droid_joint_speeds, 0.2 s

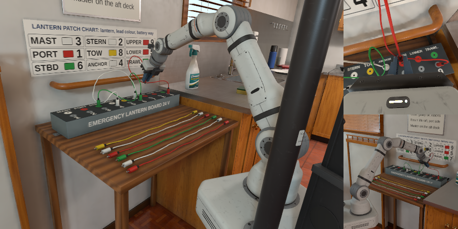R joints -17 31 80 3 29 -4, 765 220 163, 60 21 -77, 32 -95 0, 13. Torso joints 382. Base. Camera -376 521 392, 87 -35 -33, -35 -93 6

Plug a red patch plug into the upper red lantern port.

[0.01, 0.11, 0.22, 0.05, -0.33, -0.06, 0.94, 0.000, 0.000, 0.000, 0.00]
